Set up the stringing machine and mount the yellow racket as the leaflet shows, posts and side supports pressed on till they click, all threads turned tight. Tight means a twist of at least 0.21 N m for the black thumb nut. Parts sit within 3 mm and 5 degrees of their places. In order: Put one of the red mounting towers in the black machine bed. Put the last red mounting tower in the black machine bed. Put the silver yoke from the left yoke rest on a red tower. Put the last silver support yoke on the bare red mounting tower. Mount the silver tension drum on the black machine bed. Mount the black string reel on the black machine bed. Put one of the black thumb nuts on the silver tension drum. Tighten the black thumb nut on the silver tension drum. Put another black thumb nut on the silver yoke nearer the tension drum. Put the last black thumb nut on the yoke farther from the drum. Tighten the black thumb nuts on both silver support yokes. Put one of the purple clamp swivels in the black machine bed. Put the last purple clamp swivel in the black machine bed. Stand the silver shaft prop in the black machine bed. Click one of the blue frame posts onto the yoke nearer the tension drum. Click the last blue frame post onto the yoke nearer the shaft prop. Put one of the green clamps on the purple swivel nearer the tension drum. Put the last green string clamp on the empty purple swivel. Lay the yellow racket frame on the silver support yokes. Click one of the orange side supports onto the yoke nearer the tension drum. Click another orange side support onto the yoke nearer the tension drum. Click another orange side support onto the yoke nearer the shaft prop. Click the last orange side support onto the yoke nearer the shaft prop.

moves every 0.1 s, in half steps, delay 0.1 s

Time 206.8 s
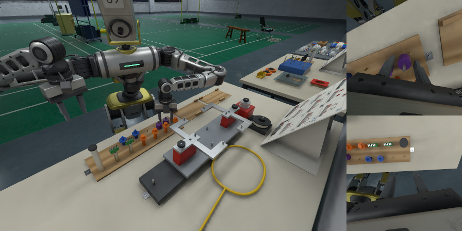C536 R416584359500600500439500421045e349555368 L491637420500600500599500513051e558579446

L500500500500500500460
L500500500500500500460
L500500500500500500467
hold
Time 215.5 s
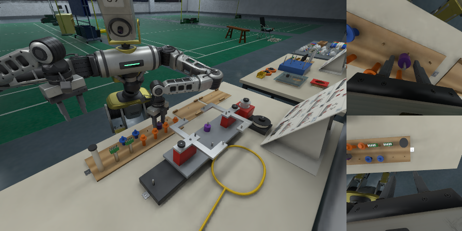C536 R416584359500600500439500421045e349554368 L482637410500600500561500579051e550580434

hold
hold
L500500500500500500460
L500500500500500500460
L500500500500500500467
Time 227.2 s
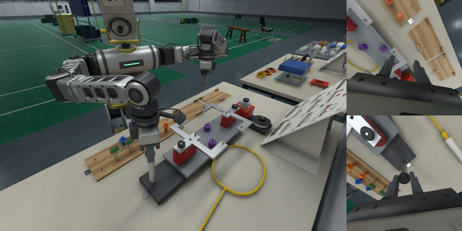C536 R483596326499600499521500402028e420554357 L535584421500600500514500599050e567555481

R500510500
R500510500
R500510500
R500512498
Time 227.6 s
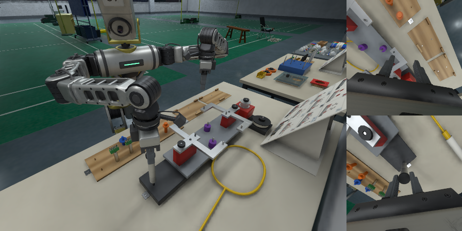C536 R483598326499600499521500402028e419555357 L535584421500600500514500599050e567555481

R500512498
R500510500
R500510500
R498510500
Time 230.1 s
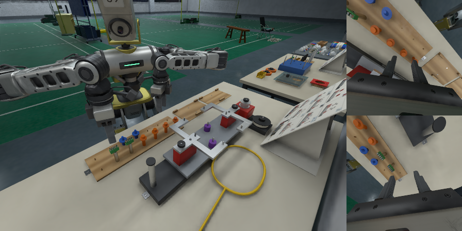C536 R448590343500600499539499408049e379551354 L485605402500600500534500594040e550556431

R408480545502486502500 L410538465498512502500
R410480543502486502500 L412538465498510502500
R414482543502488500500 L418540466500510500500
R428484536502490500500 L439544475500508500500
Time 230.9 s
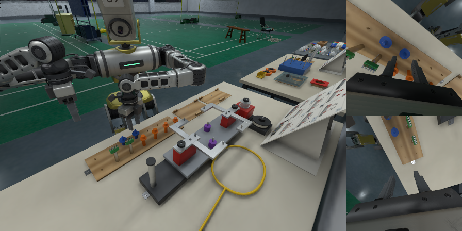C536 R416583359500600500554500416049e349554368 L455621391500600501546500589040e524564410

L502500500
R500500500500498500500 L500504500
L500526504
R500500500500500500500 L500548506500500498500
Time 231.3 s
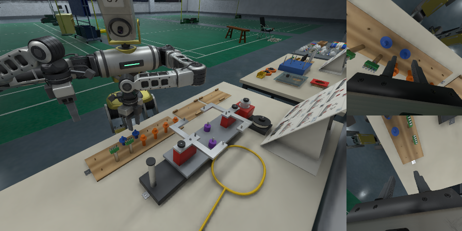C536 R416583359500600500554500416049e349554368 L455622390500600500546500589040e525566410

L500548504
L500538500
L500522500
hold
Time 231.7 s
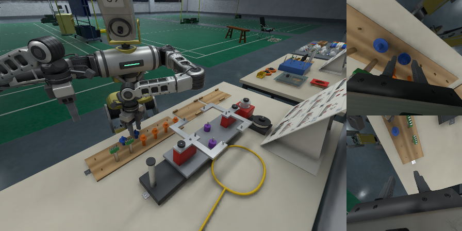C536 R415583359499600500554500416049e349554368 L455632391501600500546500589040e524570410

hold
R500502502 L500498500500500500460
R502502502500502498500
R502502502
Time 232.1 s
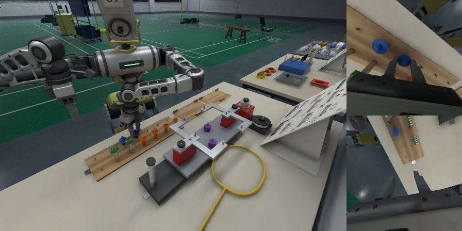C536 R416583359500600500554500416049e349554368 L455632391500600500546500589035e524570410

L502494500
L502478500
L502458500500496500500
L508436502500488500500
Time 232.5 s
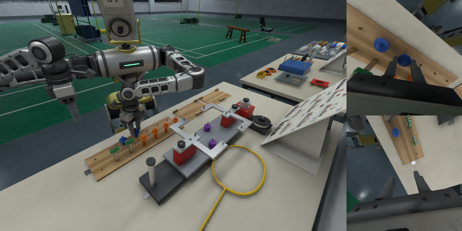C536 R416584359500600500553500415049e349554368 L455627391500600500545500589034e525567411

L520424503500480500500
L544426504500474500500
L570436504500470500500
R500500500 L591456507500468500500
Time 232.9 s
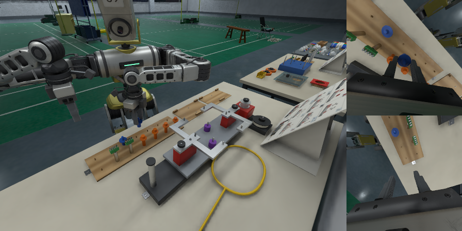C536 R416584359500600500553500415049e349554368 L463613392500600499530500595034e529561413

L599472509502470500500
L600480507502470500500
L602480507500470498500
L605480508500470498500
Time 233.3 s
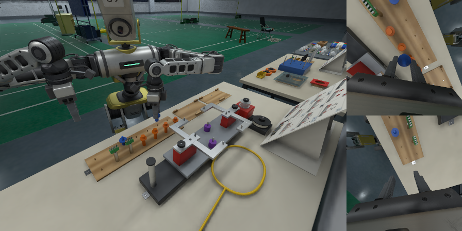C536 R416584359500600500553500415049e349554368 L485606393500600500506500600034e546558426

L603480509500470500500
L603480509500470500500
L602480507500470498500
L602480507502470498500e530488569
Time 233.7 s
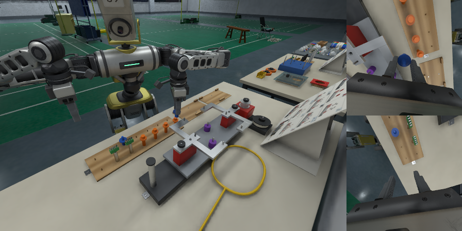C536 R416584359500600500553500415049e349554368 L508602395500600499483500599034e558557443

L602480507502470500500
L603480509500470500500
L603480509500470498500
L602480507500470498500
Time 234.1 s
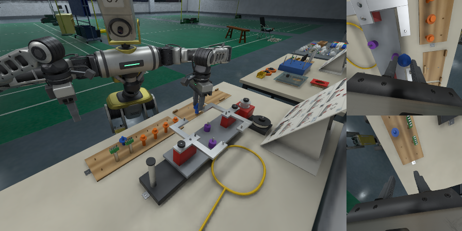C536 R416584359500600500553500415049e349554368 L534597397500600500458500591034e565556460

L602480507500470500500
L603482509500470500500
L597486509500472498500
L576500506500476498500
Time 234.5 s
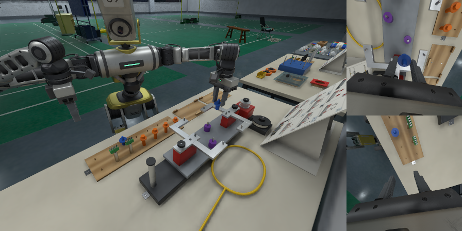C536 R416584359500600500553500415049e349554368 L556593399500600500438500579034e566556468

L552512503500484498500
L528512501500492498500
L508506500
hold
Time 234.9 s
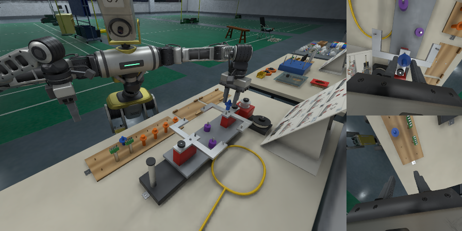C536 R416584359500600500553500415049e349554368 L564595399500600500432500574034e566557469

L498502500
hold
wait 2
L500504500502500500500
L500508502
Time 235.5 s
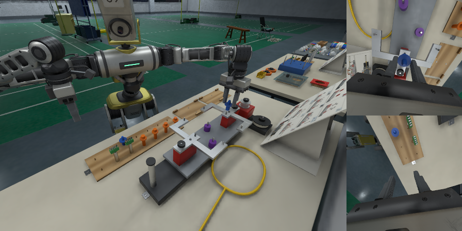C536 R416584359500600500553500415049e349554368 L563595399501600500432500574034e566557469

L498510502502500500500
L498510502
L500510500
L500510500
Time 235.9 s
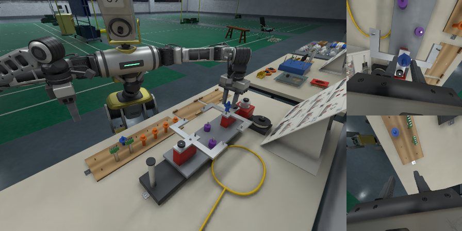C536 R416584359500600500553500415049e349554368 L563597399501600502432499574034e566558469

L500510502
L500510502
L500510500
L500510498
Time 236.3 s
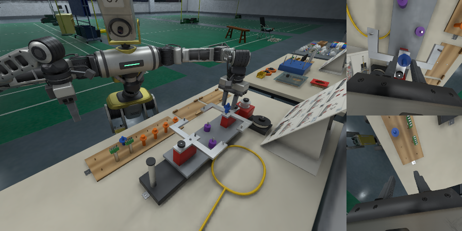C536 R416584359500600500553500415049e349554368 L563600400501600501432499574034e566559469

L500512500
L500510500
L500506500
hold
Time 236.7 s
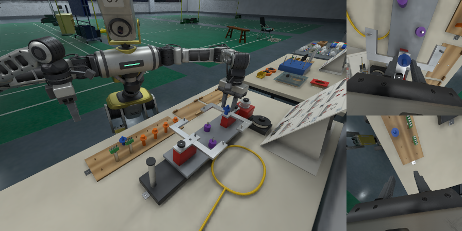C536 R416584359500600500553500415049e349554368 L563602399501600501432499574034e567559470

hold
L500502500500500500510
L500502500500500500506
hold
hold
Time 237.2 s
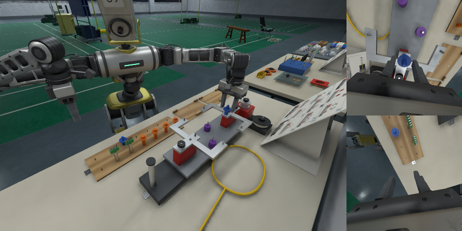C536 R416584359500600500553500415049e349554368 L563602399501600501432499574040e567559470

L500498500
L500494500
L500492500
hold
hold
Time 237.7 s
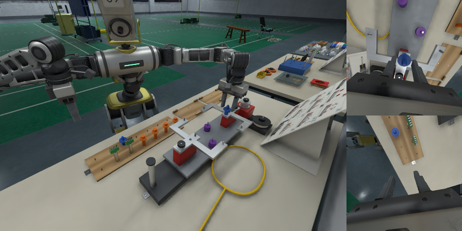C536 R416584359500600500553500415049e349554368 L563601400501600501432499574040e566559470

hold
L500500500500500500460
hold
hold
hold
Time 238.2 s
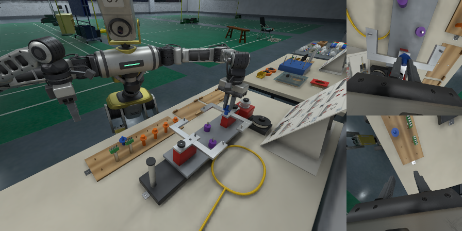C536 R416584359500600500553500415049e349554368 L563601400501600501432499574013e566559470

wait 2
L500508500
L500514500
L500518500
L500522500
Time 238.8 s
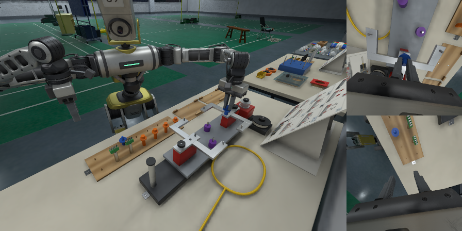C536 R416584359500600500553500415049e349554368 L563601399501600501432500574013e567559470

hold
L500518500
L500508500
L500496500e500492498
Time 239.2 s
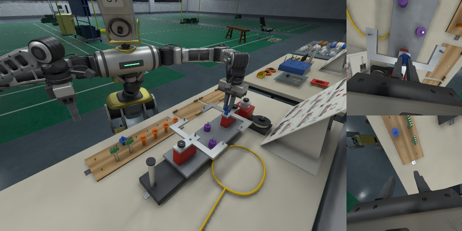C536 R416584359500600500553500415049e349554368 L563601400501600501432500574013e567559470

L500494500e500492498
Le500496498
hold
hold
L500500500
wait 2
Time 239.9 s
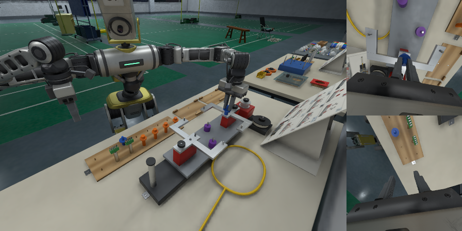C536 R416584359500600500553500415049e349554368 L563601400501600501432499574013e567559470

hold
R481506491 L500500500500500500527
R463512480 L498494500
R448516473 L494470498500502500500
R444518471 L482452497500506500500
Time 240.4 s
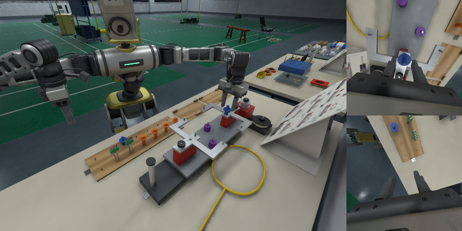C536 R409586355500600500553500415049e343556372 L563598399501600501433499574040e566558469

R450516473498498502500 L447466491500514500500
R461512478 L413494485500522500500
R479506489 L397510481500526500500
R494502498 L393516482500528500500
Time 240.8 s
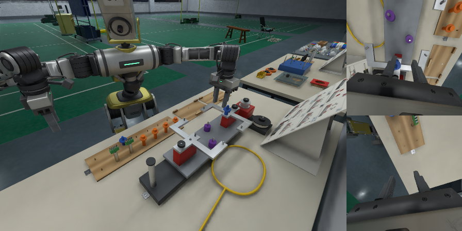C536 R400589351500600500554500416049e338558377 L546595397501600501445500583040e565557463

R500500500 L395520484500528502500
L395520484500528502500e483498443
L395518482500528502500e479494439
L393518482500528502500
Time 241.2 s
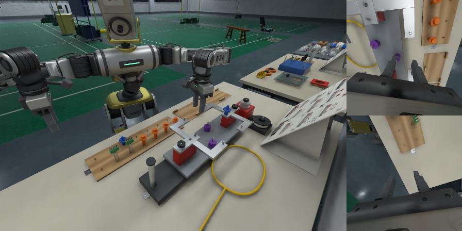C536 R400588351500600499554500416049e338558377 L525599393501600501462500592040e563557455

L393518482500528500500
L395518482500528500500
L395520484500526502500
L395520484498526502500
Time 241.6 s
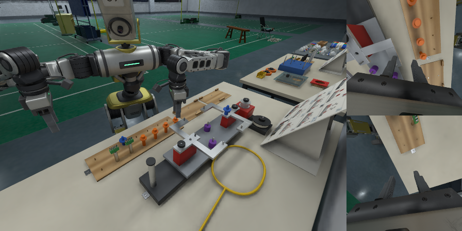C536 R400588351500600499554500416049e338559377 L501603389501600501482499598040e556557438

L395518482498528502500
L395518482500528502500
L393518482500528502500
L395518482500528500500
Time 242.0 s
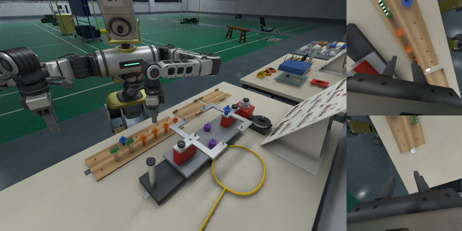C536 R400589351499600499554500416049e338559377 L475607385500600501506499600040e538559419

L395518482498528500500
L395520484498528502500
L397526483500528502500
L407536483500526502500
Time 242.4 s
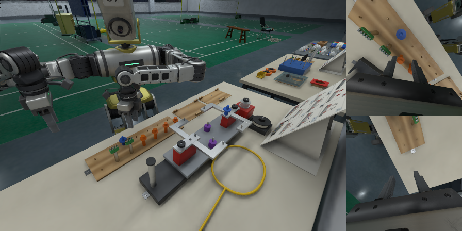C536 R400588351499600499554500416049e338559377 L454611382500600500525499597040e523560410

L437546489498520502500
L470548496498512502500
L490530497500506500500
L498510498500502500500
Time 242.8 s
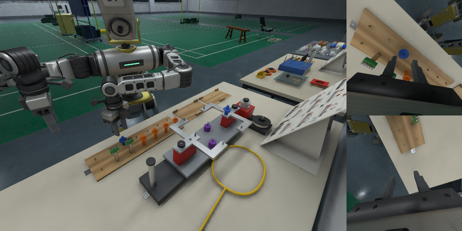C536 R400588351499600499554500416049e338559377 L442621380500600501538499592040e509565405

hold
hold
L504524500
L504550498498500500500
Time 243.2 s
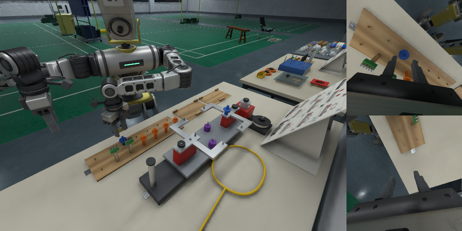C536 R400588351500600499554500416049e338559377 L442622380500600500538500592040e510565405

L504550498
L502536500
L500520500
hold
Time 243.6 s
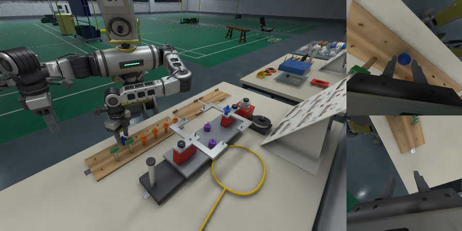C536 R400589351500600499554500416049e338559377 L443632380500600500538500592040e510570406

hold
hold
R500500500502502500500 L500500500500500500460
R500500500502502498500
L500498500
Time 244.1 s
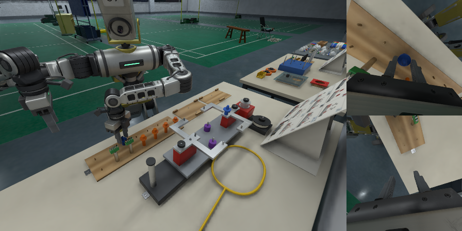C536 R400588351500600500553500415049e338559377 L442632380500600500538500592019e510571406

L500494500
L502478500
L504460500500498500500
L512444497500492500500
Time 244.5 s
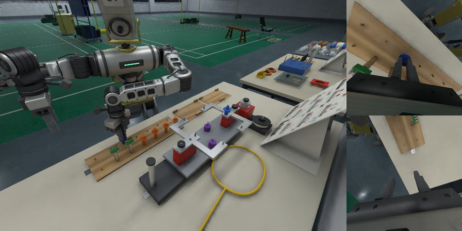C536 R400589351500600500553500415049e338559377 L443628380500600500538501592013e510569406

L528436495500486500500
L552438489500480500500
L573446484500478500500
L587458481502478500500
